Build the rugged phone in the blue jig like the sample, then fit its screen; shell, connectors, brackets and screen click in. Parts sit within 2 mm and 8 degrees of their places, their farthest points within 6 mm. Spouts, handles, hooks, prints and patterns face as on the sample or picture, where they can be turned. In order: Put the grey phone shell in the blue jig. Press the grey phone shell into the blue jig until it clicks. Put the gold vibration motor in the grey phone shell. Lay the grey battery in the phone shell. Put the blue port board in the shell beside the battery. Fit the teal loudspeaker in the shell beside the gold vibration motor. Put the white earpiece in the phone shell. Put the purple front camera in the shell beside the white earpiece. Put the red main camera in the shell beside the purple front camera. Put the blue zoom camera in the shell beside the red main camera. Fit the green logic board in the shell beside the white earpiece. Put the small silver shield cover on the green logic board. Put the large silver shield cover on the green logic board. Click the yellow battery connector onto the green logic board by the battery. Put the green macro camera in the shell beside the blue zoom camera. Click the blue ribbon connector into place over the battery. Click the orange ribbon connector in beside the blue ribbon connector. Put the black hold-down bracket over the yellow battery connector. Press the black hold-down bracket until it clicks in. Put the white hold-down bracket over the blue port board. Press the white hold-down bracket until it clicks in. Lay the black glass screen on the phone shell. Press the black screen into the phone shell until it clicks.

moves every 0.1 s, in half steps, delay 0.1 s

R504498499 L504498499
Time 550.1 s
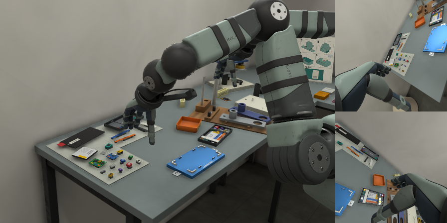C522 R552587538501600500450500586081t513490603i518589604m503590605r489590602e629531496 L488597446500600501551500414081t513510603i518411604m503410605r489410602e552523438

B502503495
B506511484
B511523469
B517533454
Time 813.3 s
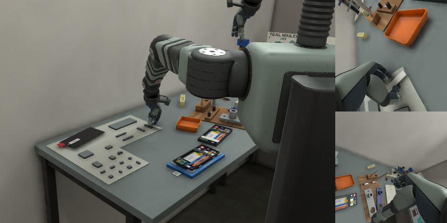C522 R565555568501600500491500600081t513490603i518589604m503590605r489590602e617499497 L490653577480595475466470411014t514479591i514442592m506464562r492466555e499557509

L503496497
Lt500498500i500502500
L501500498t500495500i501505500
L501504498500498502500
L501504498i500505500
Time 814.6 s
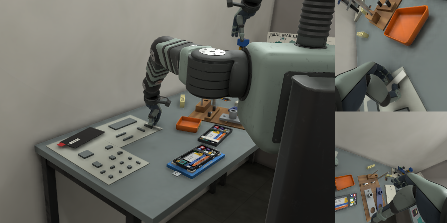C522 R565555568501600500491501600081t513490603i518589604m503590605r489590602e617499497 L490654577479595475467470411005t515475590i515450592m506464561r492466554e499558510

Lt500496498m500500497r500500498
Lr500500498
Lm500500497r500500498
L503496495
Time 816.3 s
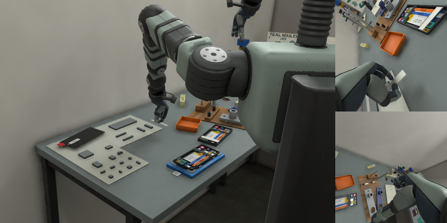C522 R564555568501600500491500600081t513490603i518589604m503590605r489590602e617499497 L498642559481596481460475412006t515475590i516450592m506463554r492465549e491536503

L544492403507510494500
L544494403505510495500
L544498403504510493500e470488470
L544500403504510493500e468498471
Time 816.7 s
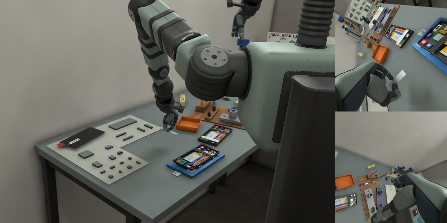C522 R565555568501600500491501600081t513490603i518589604m503590605r489590602e617499497 L507641538484598488452482414006t515475590i516450592m506463554r492465549e484527495

L542502403505512495500e469504475
L542504405505512495500
L541506409504510493500
L539508414504508493500
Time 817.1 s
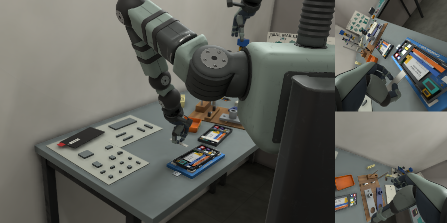C522 R565555568501600500491501600081t513490603i518589604m503590605r489590602e617499497 L516641517488599493445488418006t515475590i516450592m506463554r492465549e477527489

L532510428503508495500
L523512445503506497500
L515516468
L507518488
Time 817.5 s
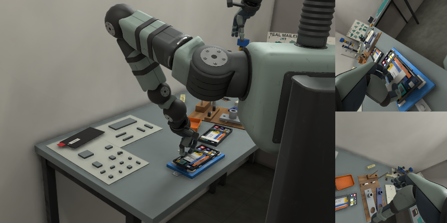C522 R565555568501600500491501600081t513490603i518589604m503590605r489590602e617499497 L522644503491600496441492420006t515475590i516450592m506463554r492465549e470535486

L503512497
hold
hold
hold
L501504498
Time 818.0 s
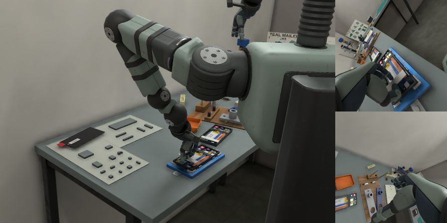C522 R565555568501600499491501600081t513490603i518589604m503590605r489590602e617499497 L522646503491600496440492420006t515475590i516450592m506463554r492465549e469538486

L500510500502500500500
L500510500
L502508500
L504506499
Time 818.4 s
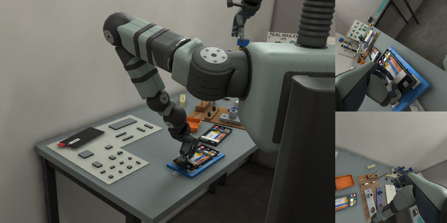C522 R565555568501600500491500600081t513490603i518589604m503590605r489590602e617499497 L522648503492600497440493420006t515475590i516450592m506463554r492465549e469540486

L503504497
L503504497
L503502497501500498500
L501502498506500492500
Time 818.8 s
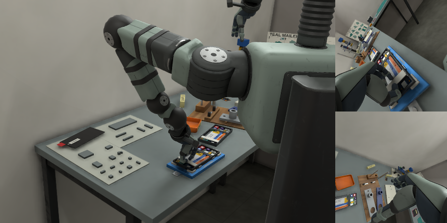C522 R565555568501600500491501600081t513490603i518589604m503590605r489590602e617499497 L522649503492600497441493420006t515475590i516450592m506463554r492465549e469542487

L501502496511500487500
L501500496508500490500
L501500498
hold
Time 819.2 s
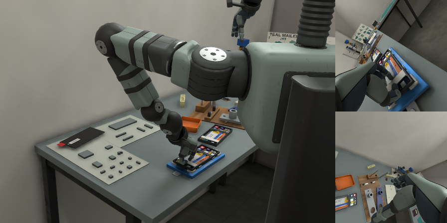C522 R564555568501600500491501600081t513490603i518589604m503590605r489590602e617499497 L522650503499600502440501420005t515475590i516450592m506463554r492465549e464546481

hold
Lt500497499r500499499
Lt500499500i500501500r500499500
Lt500501500i500499500r500501500
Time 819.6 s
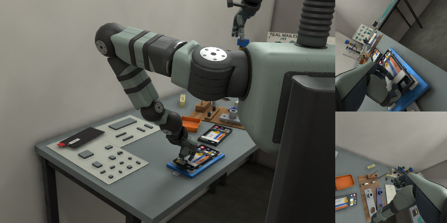C522 R565555568501600500491501600081t513490603i518589604m503590605r489590602e617499498 L523650503499600502440501420006t515475590i516450592m506463554r492465549e464546481

Lr500501501
Lt500501500i500498500
Lt499502500i499495500m500501503r500500503
Lt500501500i499496500m500500505r500501504
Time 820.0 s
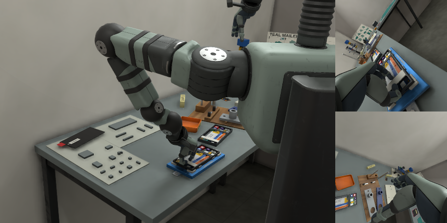C522 R565555568501600500491501600081t513490603i518589604m503590605r489590602e617499497 L523650503499600502440501420007t515475590i516449592m506463554r492466549e464547481

Lm500500505r500501505
L501498498m500500505
L501496498
L501494498
